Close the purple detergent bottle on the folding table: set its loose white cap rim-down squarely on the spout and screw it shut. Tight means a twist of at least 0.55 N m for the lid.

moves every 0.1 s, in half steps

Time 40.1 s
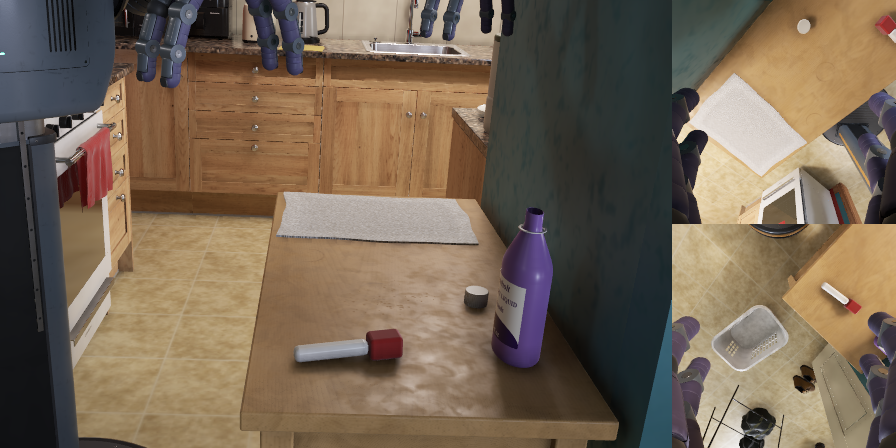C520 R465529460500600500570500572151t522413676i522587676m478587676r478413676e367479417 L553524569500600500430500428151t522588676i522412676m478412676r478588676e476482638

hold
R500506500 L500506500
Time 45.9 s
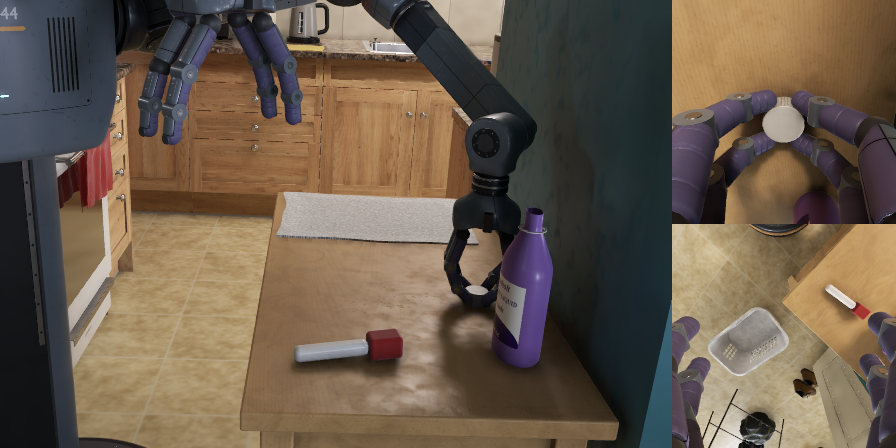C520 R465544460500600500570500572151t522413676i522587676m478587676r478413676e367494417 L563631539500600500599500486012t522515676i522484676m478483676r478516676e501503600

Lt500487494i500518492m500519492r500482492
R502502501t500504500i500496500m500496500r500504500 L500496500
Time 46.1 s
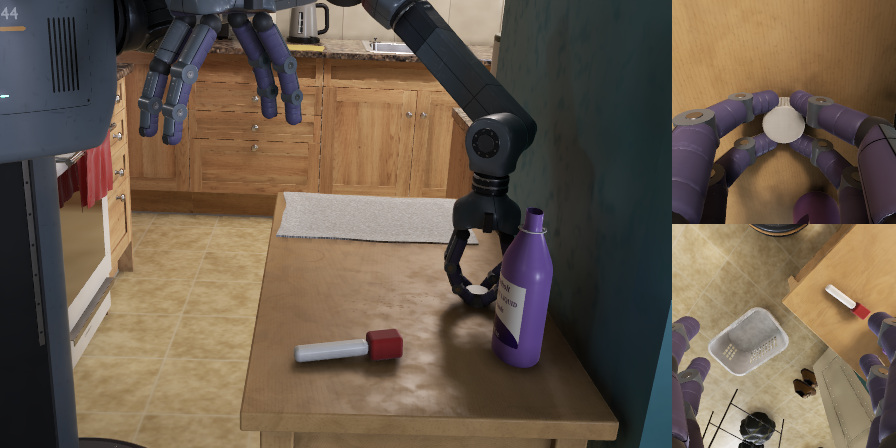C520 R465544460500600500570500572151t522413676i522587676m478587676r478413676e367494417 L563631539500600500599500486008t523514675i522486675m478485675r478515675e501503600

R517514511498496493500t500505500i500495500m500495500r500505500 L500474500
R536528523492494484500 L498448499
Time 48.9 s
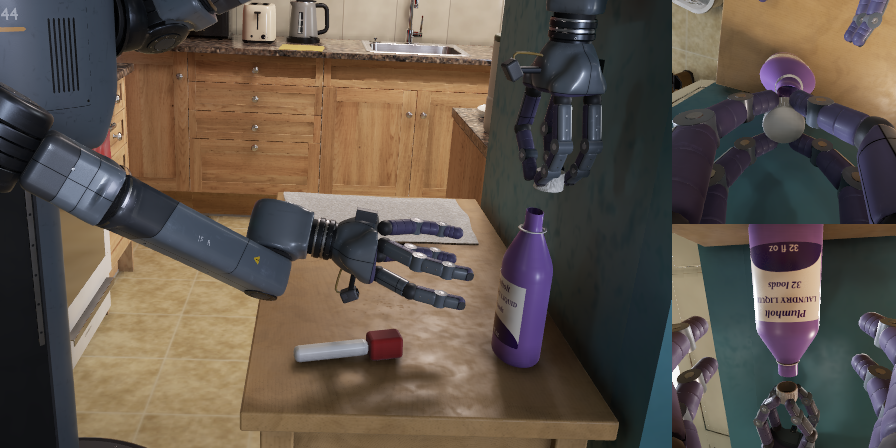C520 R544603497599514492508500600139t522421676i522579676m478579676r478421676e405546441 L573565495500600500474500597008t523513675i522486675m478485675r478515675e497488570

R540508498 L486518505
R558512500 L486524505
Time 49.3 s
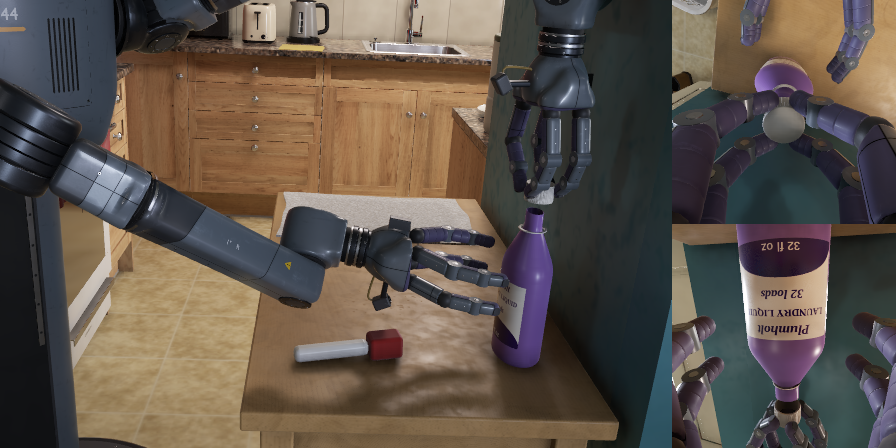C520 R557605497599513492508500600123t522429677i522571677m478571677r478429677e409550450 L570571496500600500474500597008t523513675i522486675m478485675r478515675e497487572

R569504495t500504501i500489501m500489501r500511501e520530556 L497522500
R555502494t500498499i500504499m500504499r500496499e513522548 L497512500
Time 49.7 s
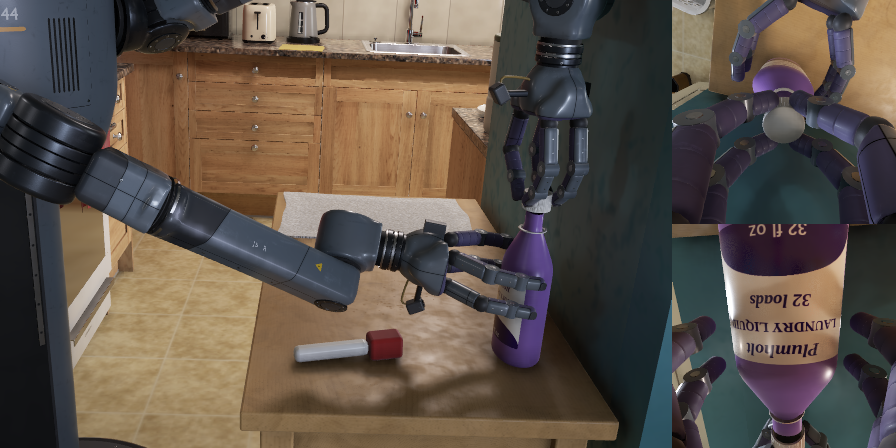C520 R568606496599514492508500600124t522428676i522571677m478571677r478429677e413556461 L570573497500600500474500597008t523513675i522486675m478485675r478515675e498488572

hold
hold
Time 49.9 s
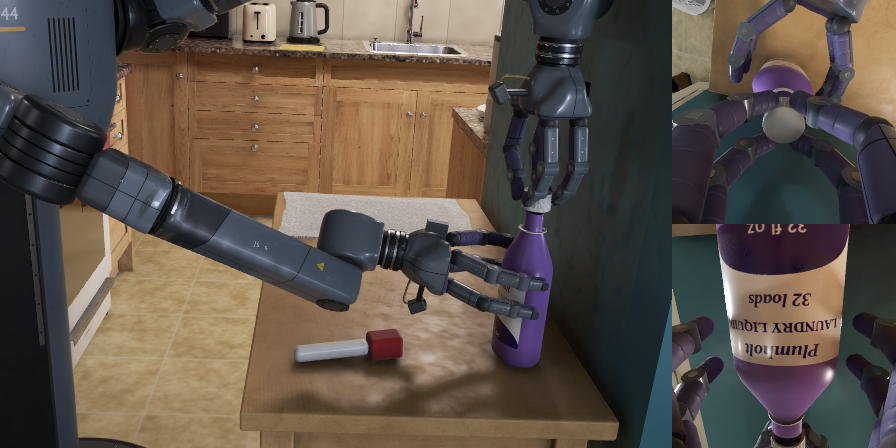C520 R569605496599514492508500600127t522427676i522573676m478573676r478427676e413556462 L570573497500600500474500597008t523513675i522486675m478485675r478515675e498488572

hold
hold
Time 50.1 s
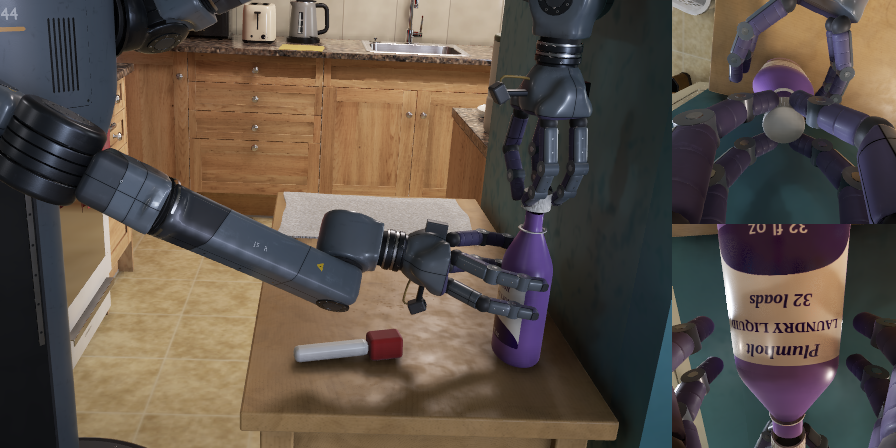C520 R569605496599514492508500600128t522426676i522573676m478573676r478427676e413556462 L570573497500600500474500597008t523513675i522486675m478485675r478515675e498488572

L498502499
L500506497
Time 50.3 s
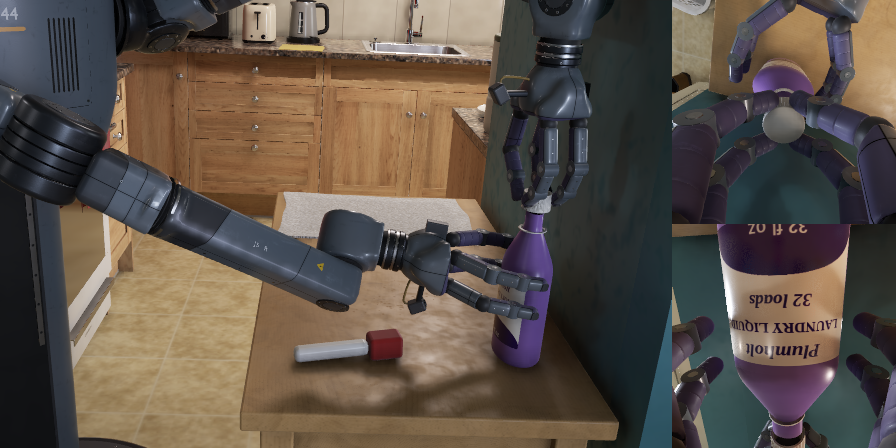C520 R569605496599514492508500600128t522426676i522573676m478573676r478427676e413556462 L570573496500600500474500597008t523513675i522486675m478485675r478515675e498488572

L500508497
L498510499
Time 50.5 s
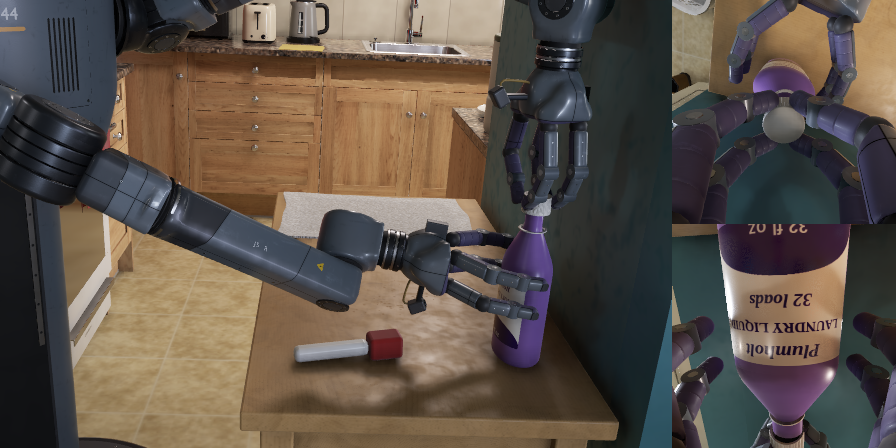C520 R569605496599514492508500600128t522426676i522573676m478573676r478427676e413556462 L570575496500600500474500597008t523513675i522486675m478485675r478515675e498488572

L500510500
L500510500i501516494m501517493r501484494
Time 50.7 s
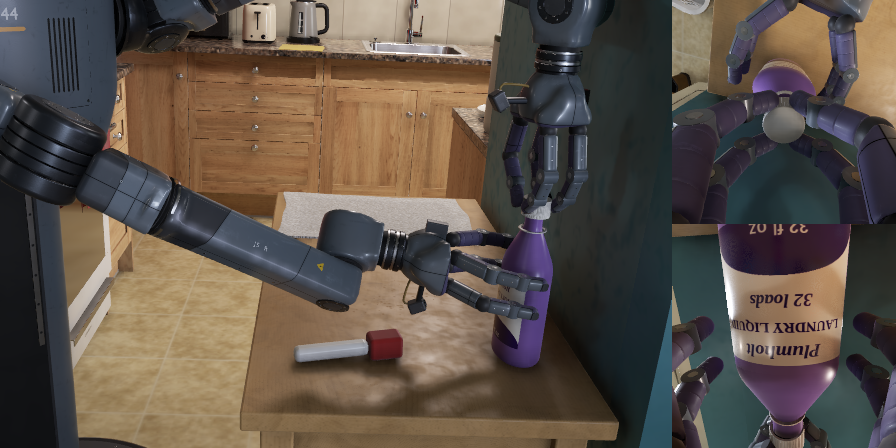C520 R569605496599514492508500600128t522426676i522573676m478573676r478427676e413556462 L570576496500600500474500597008t523513675i522486675m478485675r478515675e498489572

L500510500
L497512500i501515494m501517493r501484494
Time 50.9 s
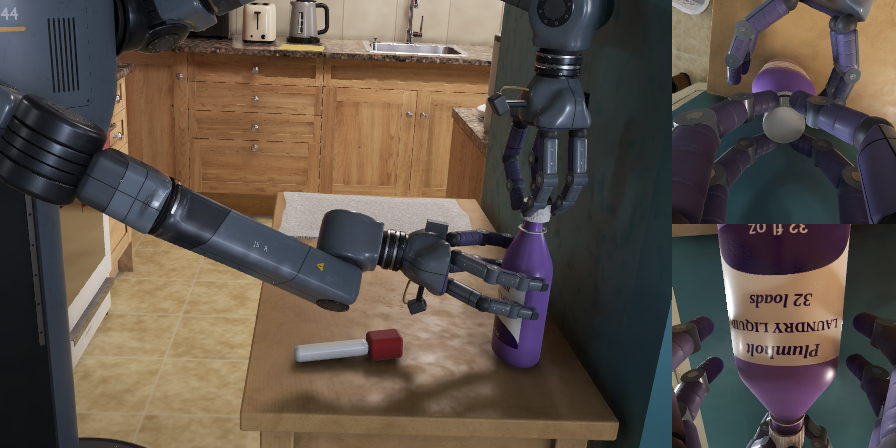C520 R569605496599514492508500600128t522426676i522573676m478573676r478427676e413556462 L570577496500600500474500597008t523513675i522486675m478485675r478515675e498489572

L497512500t499489495i501515493m501517493r501484493
L500510500i501515493m501517493r501484493
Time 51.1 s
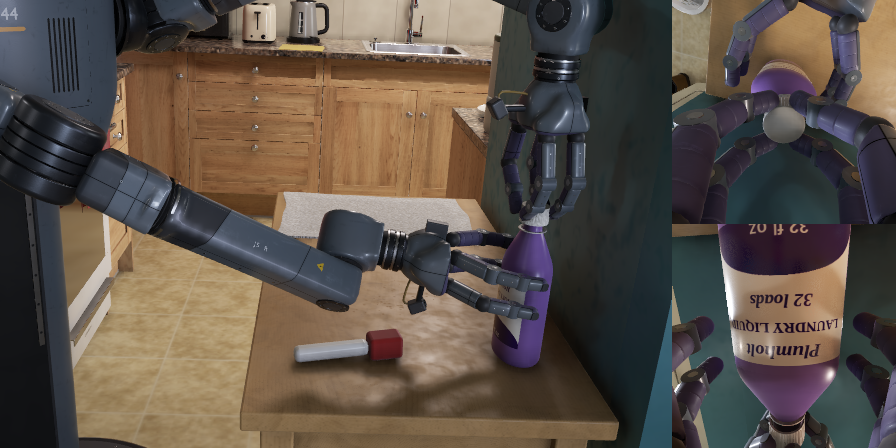C520 R569605496599514492508500600128t522426676i522573676m478573676r478427676e413556462 L570578496500600500474500597008t523513675i522486675m478485675r478515675e499489572

L500510500i501515493m501517493r501484493
L500510500t499490496i501514495m501517493r501483493
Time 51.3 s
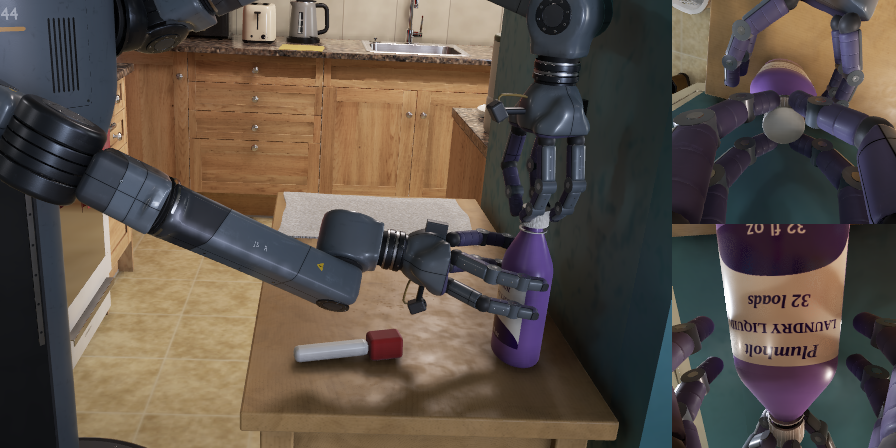C520 R569605496599514492508500600128t522426676i522573676m478573676r478427676e413556462 L570579496500600500474500597007t523513674i522487674m478485675r478515675e499490572

L500512500i501514494m501517493r501484493
L500518500i501514494m501517493r501484493
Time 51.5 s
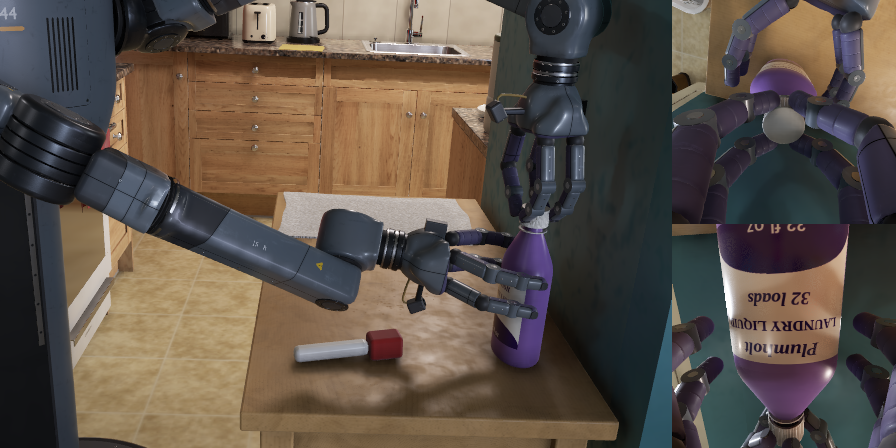C520 R568605496599514492508500600128t522426676i522573676m478573676r478427676e413556462 L570579496500600500474500597007t523513675i522487675m478485675r478515675e499490572

L500500500500500500500i501514494m501517493r501484493
Li501514495m501517493r501484494
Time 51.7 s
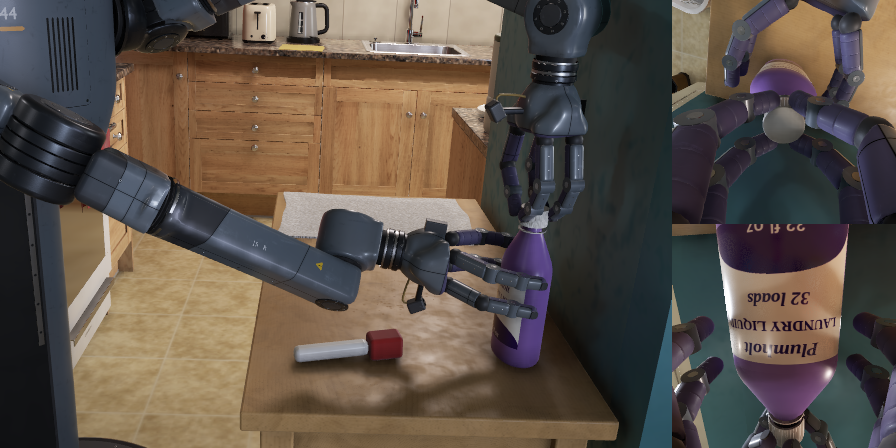C520 R568605496599514492508500600128t522426676i522573676m478573676r478427676e413556462 L570579496500600500474500597007t523513675i522487675m478485675r478515675e499490572

Li501514495m501517493r501484494
Li501514495m501517493r501484494
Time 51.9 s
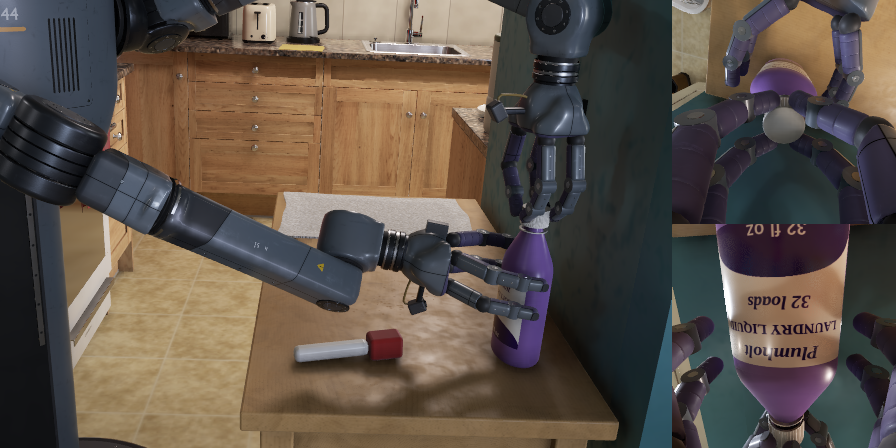C520 R569605496599514492508500600128t522426676i522573676m478573676r478427676e413556462 L570579496500600500474500597007t523513675i522487675m478485675r478515675e499489572

Li501514494m501517493r501483493
Li501514494m501517493r501483493
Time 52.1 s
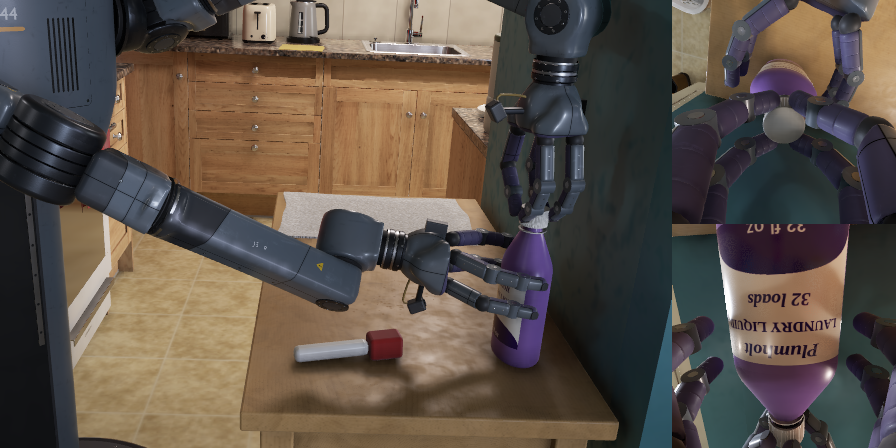C520 R568605496599514492508500600128t522426676i522573676m478573676r478427676e413556462 L570579496500600500474500597007t523513675i522487675m478486675r478515675e499489572

Rt500507500i500496500m500496500r500504500 L503506500t499482492i501524488m501527487r501473487
L502516501t499475487i501534480m501537479r501463479
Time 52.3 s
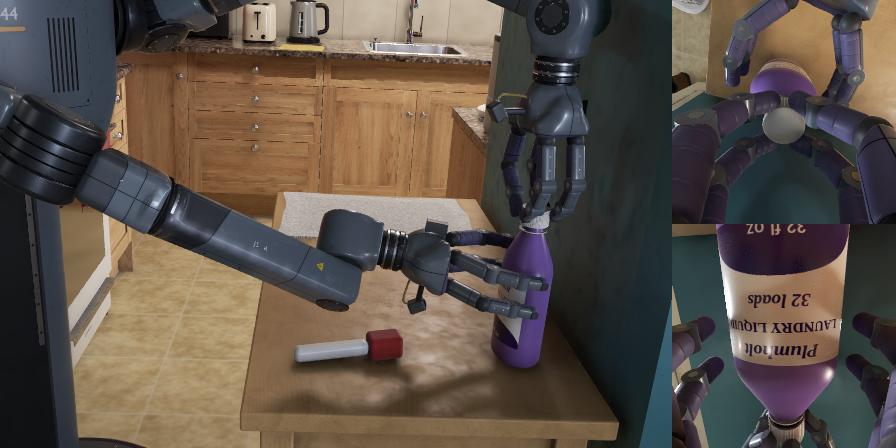C520 R569605496599514492508500600126t522428676i522573676m478573676r478427676e413556462 L570579496500600500474500597006t523512675i522487675m478486675r478515675e499490572

Ri500496500m500496500r500504500 L500520500t499475486i501535479m501538478r501462478
Ri500496500m500496500r500504500 Li500536479
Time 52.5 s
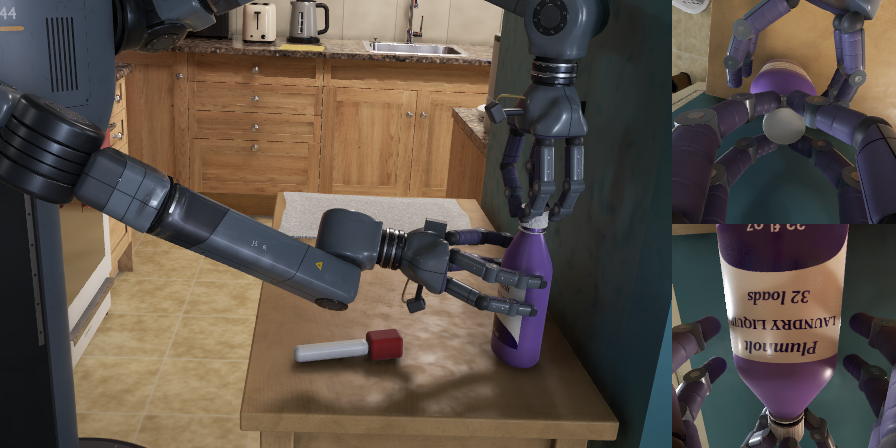C520 R568605496599513492508500600118t522433676i522570676m478570676r478430676e413556462 L570579496500600499474501597004t523511674i522488674m478487674r478514674e499490572

Ri500496500m500496500r500504500 L502518501502508501500
Ri500496500m500496500r500504500 L502518501502524501500
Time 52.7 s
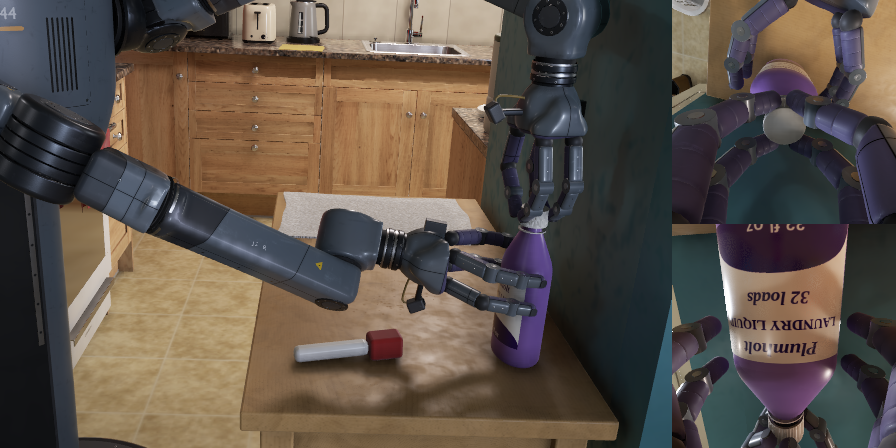C520 R568605496599514492508500600115t522433676i522568676m478568676r478432676e413556462 L570579496501600500476501597003t523510674i522488674m478487674r478514674e499490572

Rt500502500i500496500m500496500r500504500 L502518501502550501500e508518509
Rt500503500i500495500m500495500r500505500 L502518501502578501500e511526511
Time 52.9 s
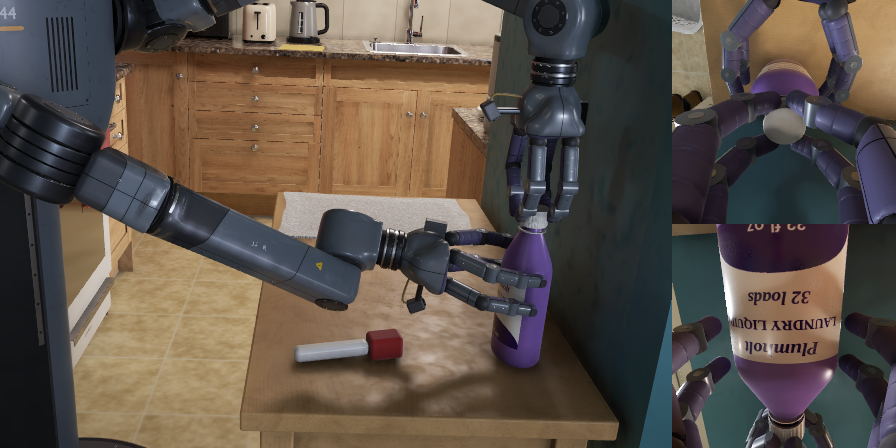C520 R568605496599514492508500600111t522434676i522565676m478565676r478435676e413556462 L570579496501600500501500600003t524510673i522488674m478487674r478514674e499491573

Rt500503500m500495500r500505500 L502518501502596501500
Rt500503500i500495500m500495500r500505500 L502518501502602501500
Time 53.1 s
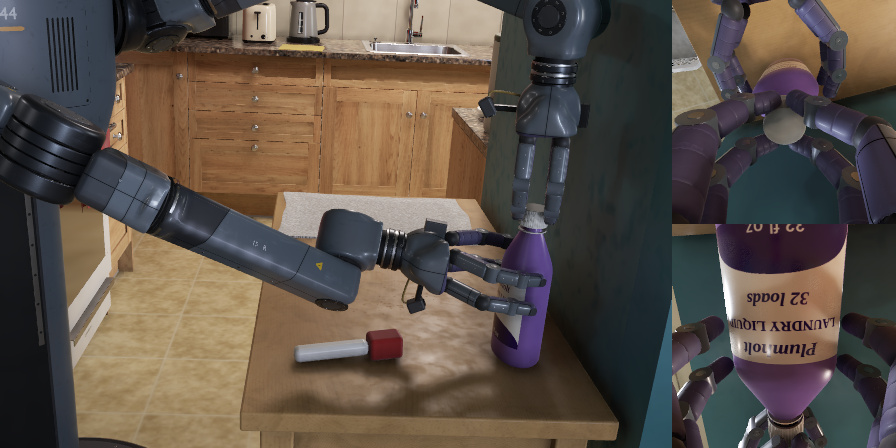C520 R568605496599514492508500600107t522436676i522562676m478562676r478438676e413556462 L570579496501600499538500593003t524510673i522488674m478487674r478514674e500493574

Rt500503500i500495500m500495500r500505500 L503518500502602501500
Rt500503500i500495500m500495500r500505500 L503518500502602501500
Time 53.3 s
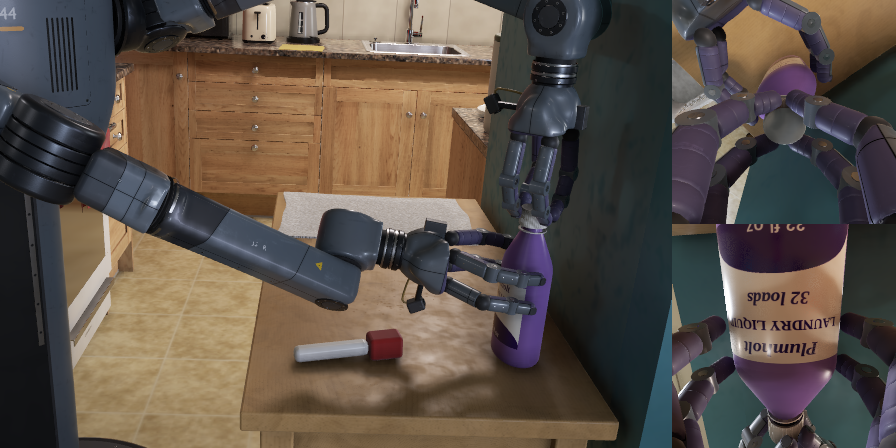C520 R568605496599514492508500600102t522438676i522559676m478559676r478441676e413556462 L570579496500600499570500572003t524510673i522488674m478487674r478514674e500494574

Rt500503500i500495500m500495500r500505500 L502518501502604501500
Rt500504500i500495500m500495500r500505500 L502520501500604500500e507518508
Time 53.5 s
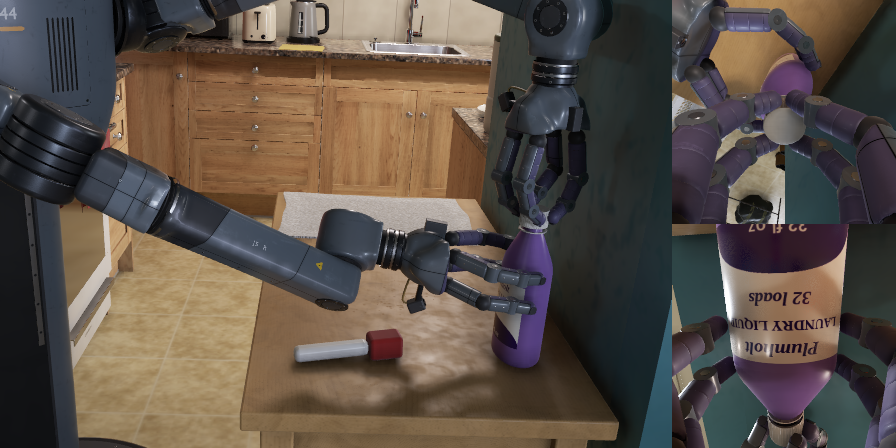C520 R568605496599514492508500600099t522439676i522558676m478557676r478443676e413556462 L570580496500600499587500549003t524510673i522488674m478487674r478514674e501495575

Rt500504500i500501500m500495500r500505500 L502518501500602500500e508518506
Rt500504500i500501500m500495500r500499500 L502518501503602500500e506518505
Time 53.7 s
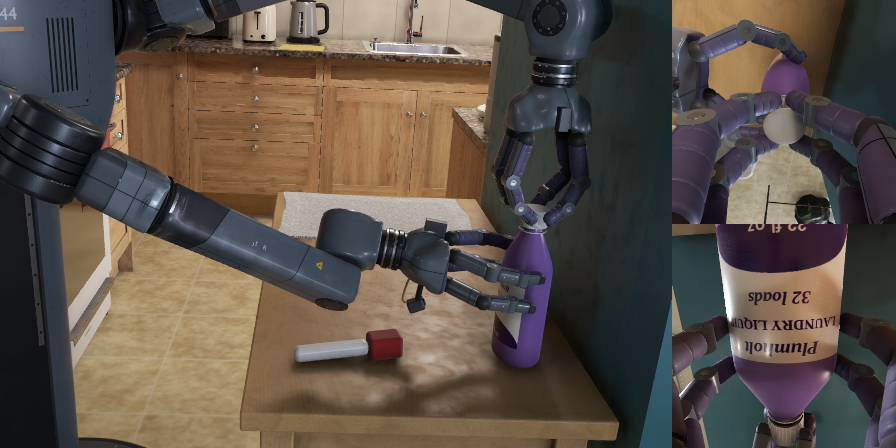C520 R568605496599514492508500600096t522443676i522558676m478555676r478444676e413556462 L570580496500600499600500503003t524510673i522488674m478487674r478514674e501496576

Rt500504500m500501500r500499500 L501518498501602498500
Rt500504500 L501518498501604498500
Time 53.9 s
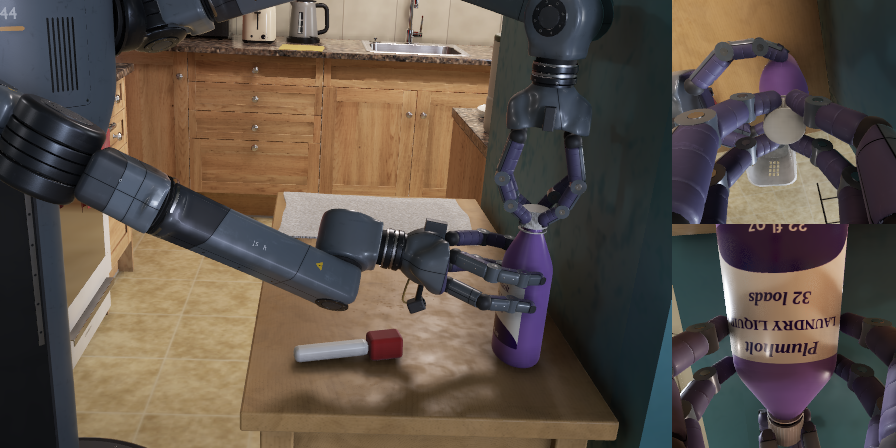C520 R568605496599514492509500600095t522444676i522559676m478555676r478443676e413556462 L570580496500600499594500465003t524510673i522488674m478487674r478514674e502497577

Rt500504500i500491500m500491500r500509500 L503518500501604498500
Rt500516499i500473498m500472497r500527498 L501518498502602501500
